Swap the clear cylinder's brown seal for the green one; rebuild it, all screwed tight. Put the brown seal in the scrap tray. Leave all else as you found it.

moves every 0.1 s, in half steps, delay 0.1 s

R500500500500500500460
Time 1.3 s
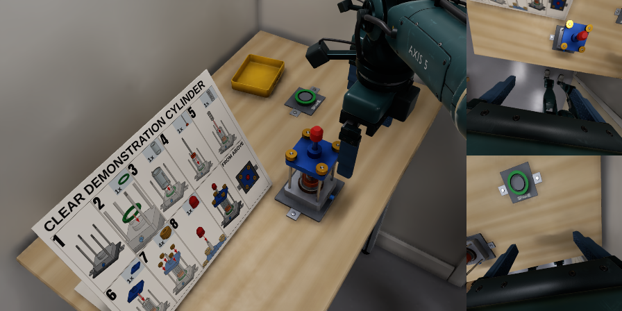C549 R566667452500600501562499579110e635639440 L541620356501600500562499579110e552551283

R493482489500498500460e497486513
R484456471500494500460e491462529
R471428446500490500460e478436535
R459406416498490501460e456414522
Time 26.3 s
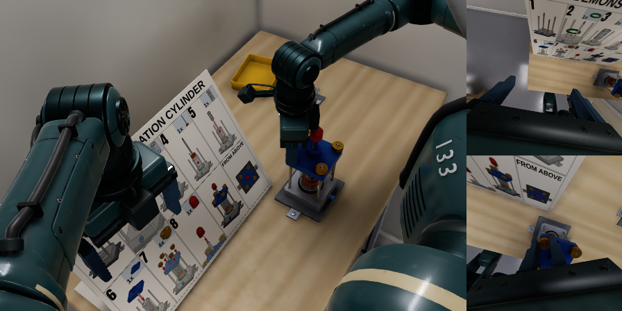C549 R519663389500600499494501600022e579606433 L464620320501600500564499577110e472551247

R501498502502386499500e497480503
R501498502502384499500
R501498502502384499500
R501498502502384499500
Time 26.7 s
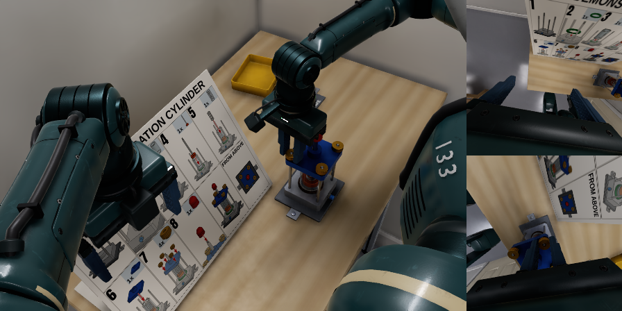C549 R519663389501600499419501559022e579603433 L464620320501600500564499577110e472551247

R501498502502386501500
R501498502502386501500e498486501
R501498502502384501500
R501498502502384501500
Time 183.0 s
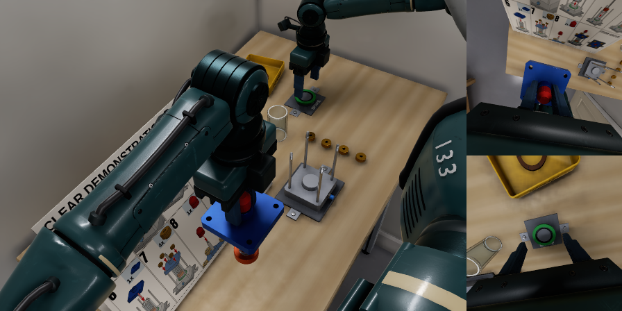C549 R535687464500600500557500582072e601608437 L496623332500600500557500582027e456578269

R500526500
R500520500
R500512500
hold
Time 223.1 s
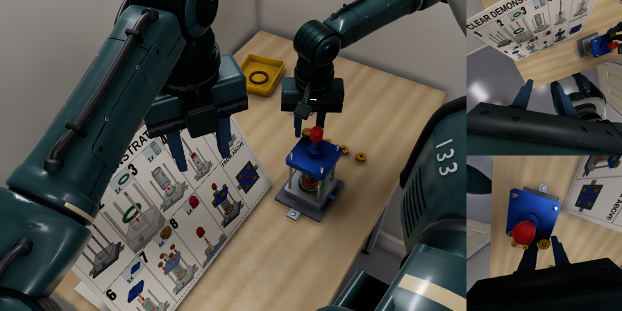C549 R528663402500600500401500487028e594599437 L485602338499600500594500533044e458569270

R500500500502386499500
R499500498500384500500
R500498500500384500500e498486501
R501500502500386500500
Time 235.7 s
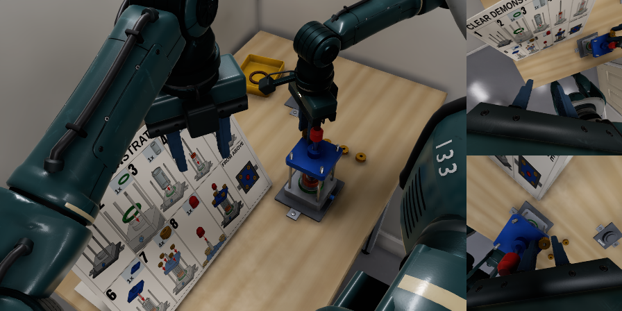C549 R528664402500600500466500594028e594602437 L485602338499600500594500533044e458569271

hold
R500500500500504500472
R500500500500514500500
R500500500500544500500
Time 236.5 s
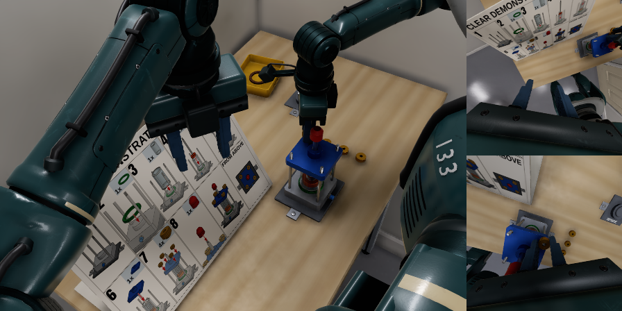C549 R528664402500600500524500597022e594603437 L485602338499600500594500533044e458569271

R500500500498602501500e502504499
R500500500498600501500
R500500500498600501500
R500500500498600501500
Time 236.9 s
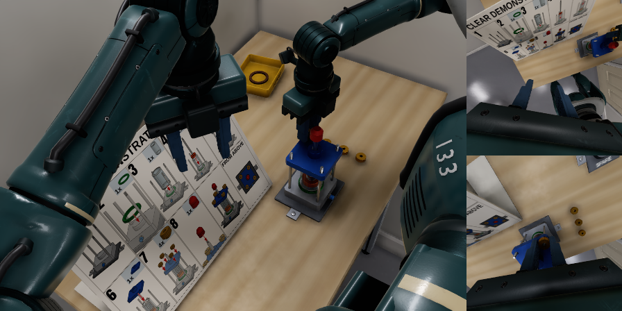C549 R528664402500600500580500561022e594604437 L485602338499600500594500533044e458569271

R501500502499600502500
R501500502501602502500e504506499
R501500502501602502500
R501500502501600502500
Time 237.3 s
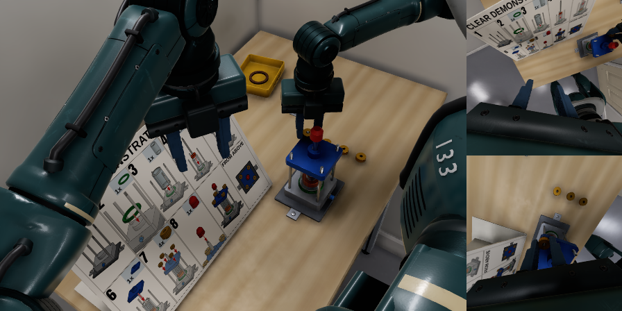C549 R528664402500600500598500478022e595607436 L485602338499600500594500533044e458568270

R501500502500594500500
R501500502501558502500
R501500502501520502500e502496501
hold
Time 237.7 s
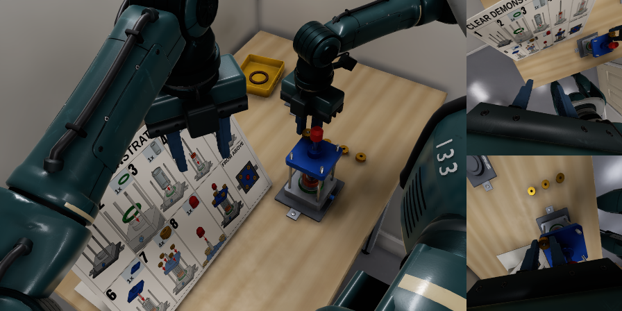C549 R528664402500600500573500432022e595609436 L485602338499600500594500533044e458569270

hold
R501500502500498500514
R501500502500498500506
R500498500
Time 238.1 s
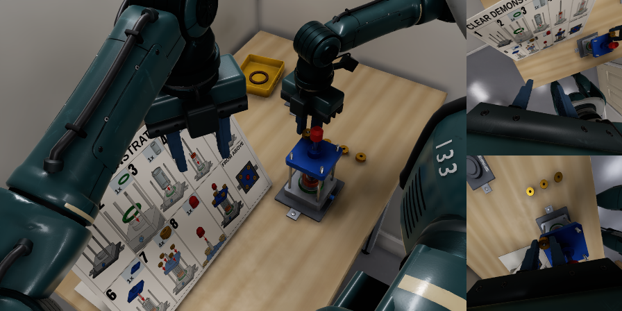C549 R528664403500600500572500430030e595608436 L485602338499600500594500533044e458569271

hold
R499496498500492500500
R500478500500454500500
R500462500500414500500
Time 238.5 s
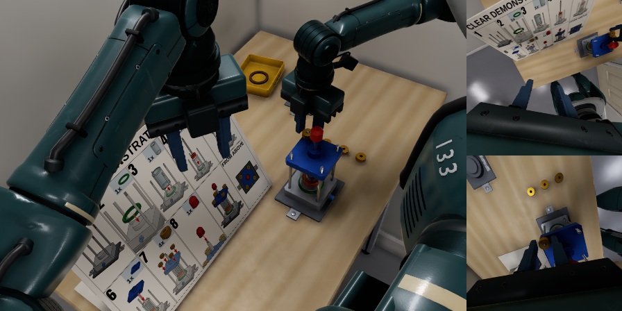C549 R528663403500600500574500432028e595608436 L485602338499600500594500533044e458569271

R503472503500396500500
R509490512500392500500e514482505
R526500535502390499500e539478508
R542506559500392500500
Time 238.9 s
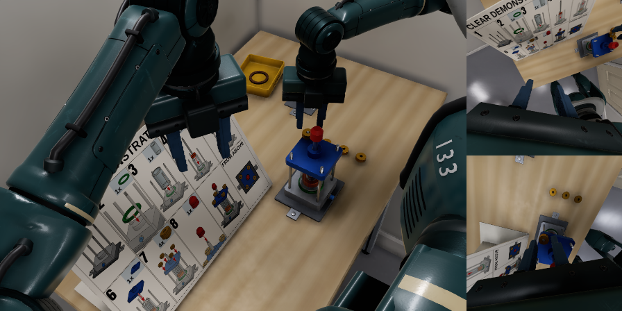C549 R530658405500600500600500510028e599602438 L485602338499600500594500533044e458569270

R552534573500396500500
R555564576500400500500
R545588563502398499500
R527600540502392499500
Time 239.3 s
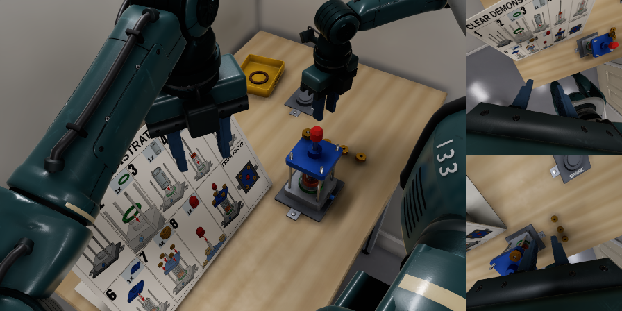C549 R540665419500600499571501571028e612603438 L485602338499600500594500533044e458569270

R511596520502390499500e499520496
R504580507502394499500e491516498
R501548502500430500500e489512499
R500518500500472500500
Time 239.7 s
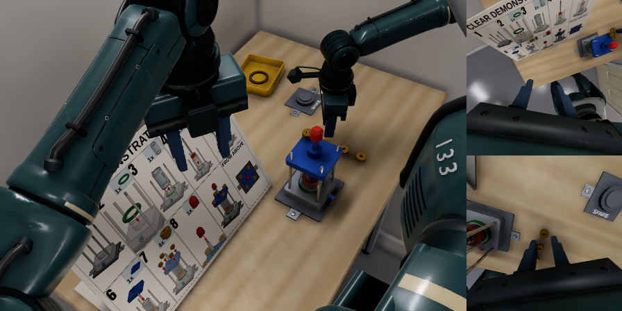C549 R544686424500600500496500600028e614607437 L485602338499600500594500533044e458569270

hold
hold
R499516498501502502506
R500534500
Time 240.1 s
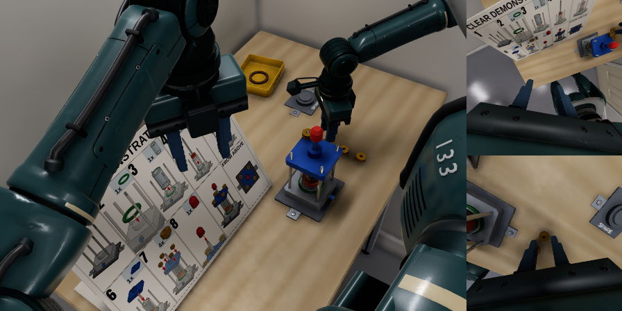C549 R544688424500600500484500599028e613608437 L485602338499600500594500533044e458569271

R500538500500502500500
R500530500
R500516500
hold
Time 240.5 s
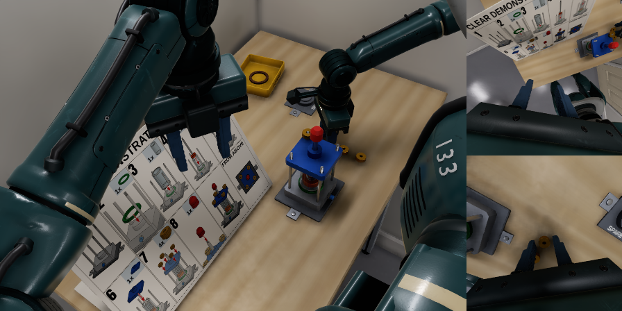C549 R544695424500600500485500599034e612611436 L485602338499600500594500533044e458569271

hold
R500500500500500500466
hold
hold
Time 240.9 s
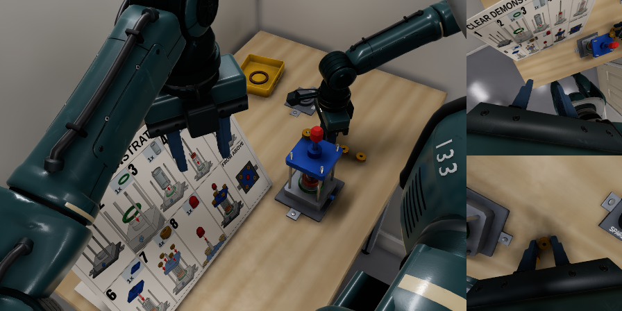C549 R544696424500600500485500599023e612612436 L485602338499600500594500533044e458569271

hold
hold
hold
R500474500500454500500
R500444500502406499500
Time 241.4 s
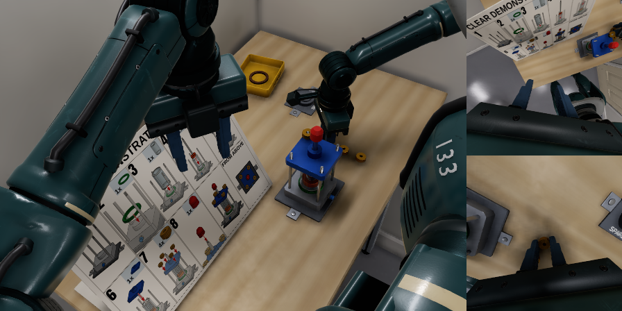C549 R544695424500600500480500598022e612612436 L485602338499600500594500533044e458569271

R500416500502392499500e513454509
R501400496500392500500e517448508
R501394479500390500500e512452505
R497396457500390500500
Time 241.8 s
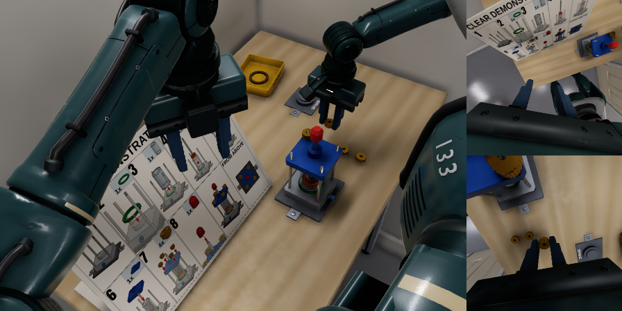C549 R544676423499600500415499552022e615603437 L485602338499600500594500533044e458569271

R497408424501390498500
R494428398501390498500
R492462392499390498500
R493488403499390498500e441496503
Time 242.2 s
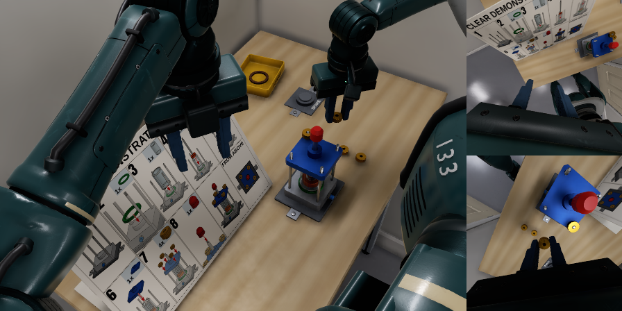C549 R542657406500600500404500471022e611596438 L485602338499600500594500533044e458569271

R497500435500390500500e456498499
R497500466500392500500e475494500
R498502486500392500500e490494501
R499502498500392500500e500498500
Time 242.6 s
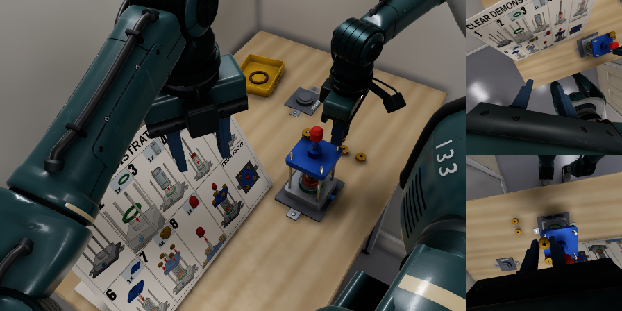C549 R542657393500600500468500405022e601595439 L485602338499600500594500533044e459569271

R500506500499390498500
R500512500499398498500
R500508500500438500500
R500502500
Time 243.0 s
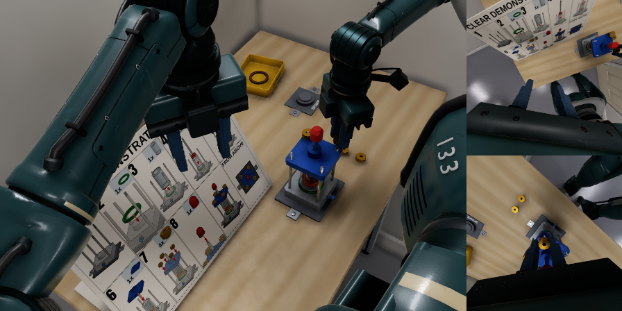C549 R542659393501600500535500406022e601595439 L485602338499600500594500533044e458568270

R500500500500496500500
hold
hold
hold
R500504500
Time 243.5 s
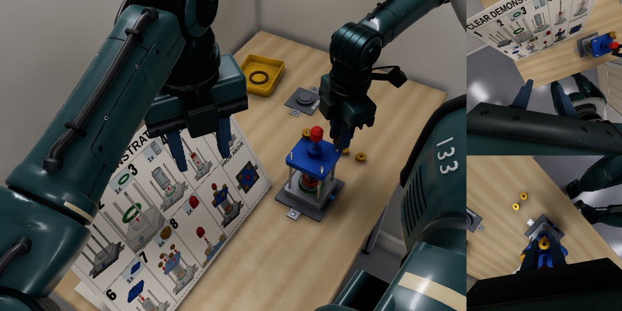C549 R542659393501600500537500407022e601595438 L485602338499600500594500533044e458568270

R500510500501500502500
R499512502
R501512502
R500510500
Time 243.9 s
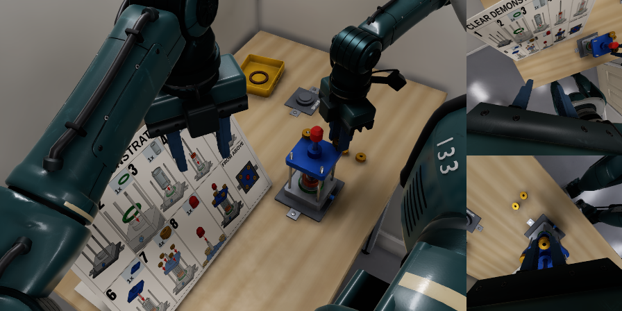C549 R542661393500600500537500407022e601596438 L485602338499600500594500533044e458568270

R500510500
R500512500
R500512500
R500500500
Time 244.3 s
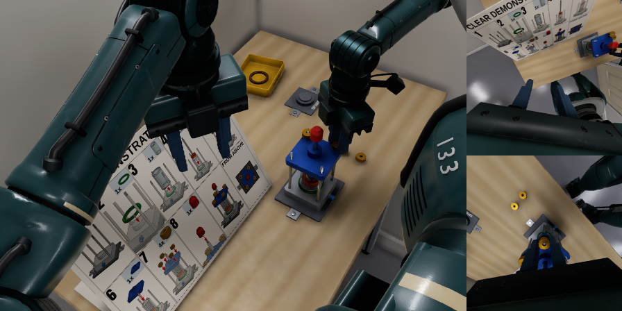C549 R542662393500600500537500407022e601597438 L485602338499600500594500533044e458568270

hold
hold
hold
hold
hold
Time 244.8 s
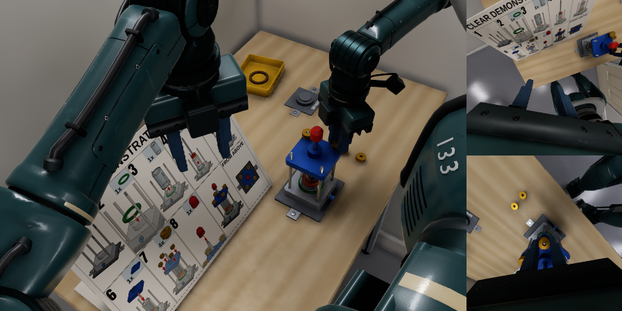C549 R542662393500600500537500407022e601597438 L485602338499600500594500533044e458568270

R501500502500548500500
R501500502500598500500
R501500502500614500500
R501500502500614500500
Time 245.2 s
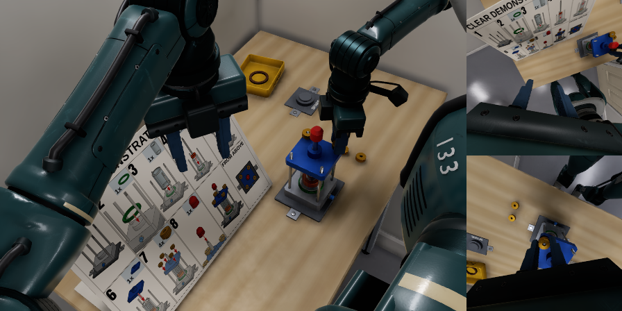C549 R542662393500600500490500400022e601598438 L485602338499600500594500533044e458568270

R501500502500612500500
R501500502500612500500e500502500
R501500502501614502500
R501500502501614502500
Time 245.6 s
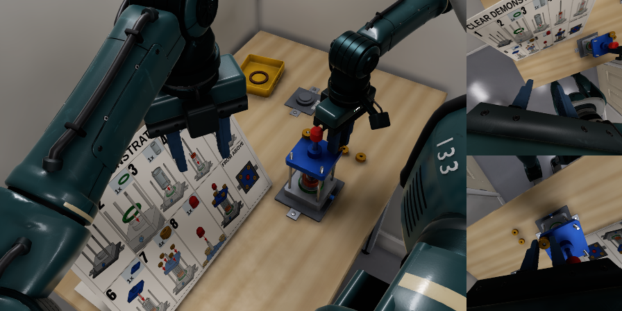C549 R542662393500600500418500443022e601600438 L485602338499600500594500533044e458568270

R501500502500614500500
R501500502498614501500
R501500502499614502500
R501500502501614502500e504506499
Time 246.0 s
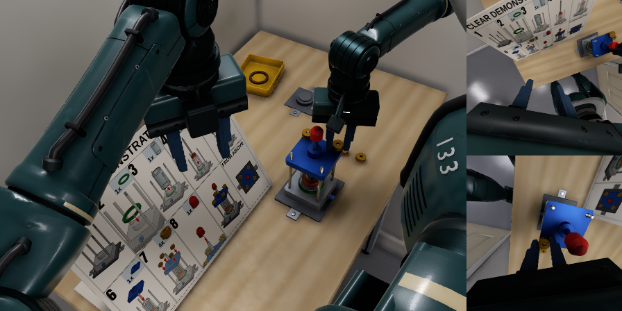C549 R542662393500600500403500526022e602603438 L485602338499600500594500533044e458568270

R501500502500614500500
R502500501500614500500
R502500501500614500500
R502500501500614500500
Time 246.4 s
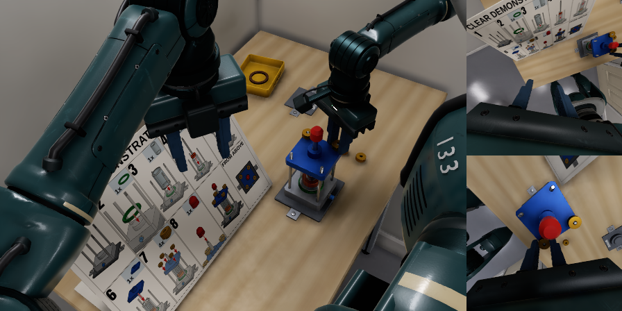C549 R542662393500600500458500591022e602605437 L485602338499600500594500533044e458568270

R502500501500614500500e504504501
R502500501500614500500
R502500501500614500500
R502500501501614502500
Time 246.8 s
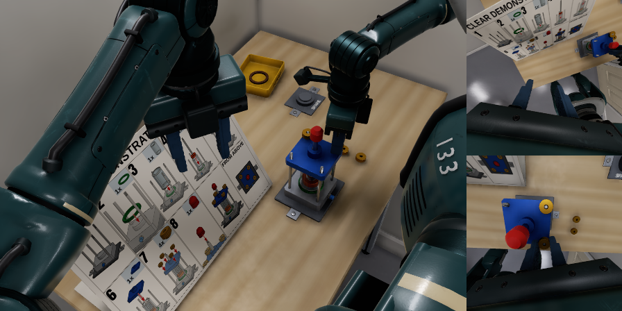C549 R542663393500600500552500585022e603608437 L485602338499600500594500533044e458568270

R502500501501614502500
R502500501498614501500
R502500501498614501500e503508497
R502500501500614500500
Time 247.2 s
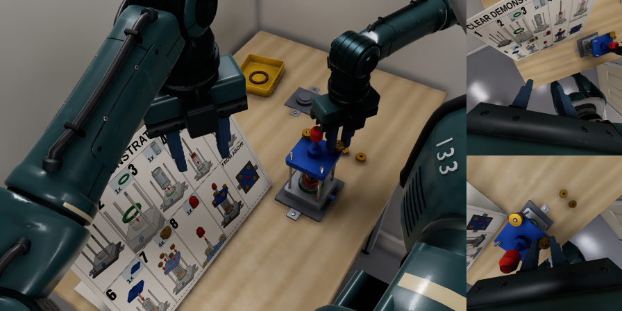C549 R542663393500600500597500526022e603611436 L485602338499600500594500533044e458568270

R501500502501614502500
R501500502501606502500
R501500502501566502500
hold
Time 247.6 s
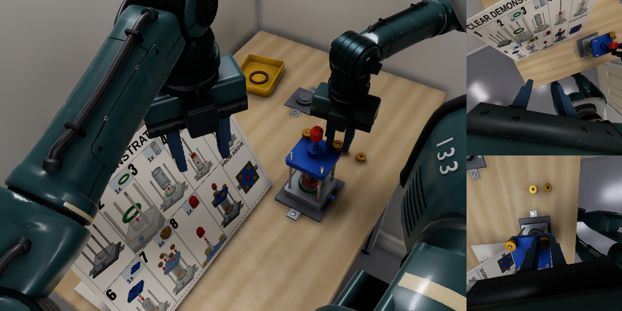C549 R542663393500600500586500449022e603613435 L485602338499600500594500533044e458568270

hold
hold
R501500502500496500514
R501500502500486500506
R501500502501448502500e503488503
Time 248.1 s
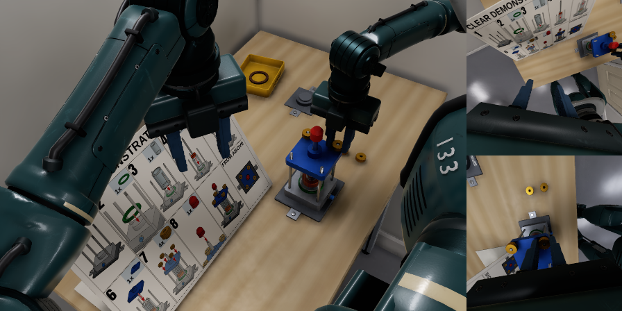C549 R542663393500600500585499447028e603614435 L485602338499600500594500533044e458568270

R500500500501412502500
R499500498500394500500
R501500498502386499500
R500500500502384499500e497482505
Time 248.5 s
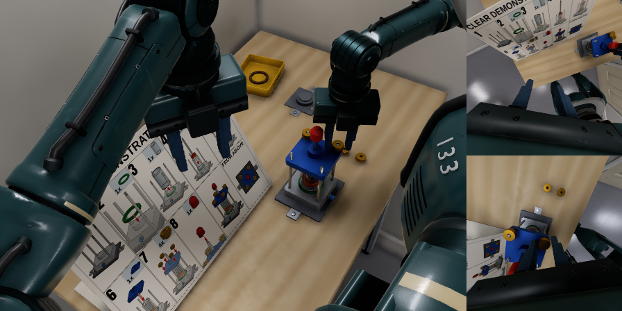C549 R542663393500600500599500511028e603611436 L485602338499600500594500533044e458568270

R500500500500386500500
R500500500499386498500
R500500500499384498500
R498500501500384500500
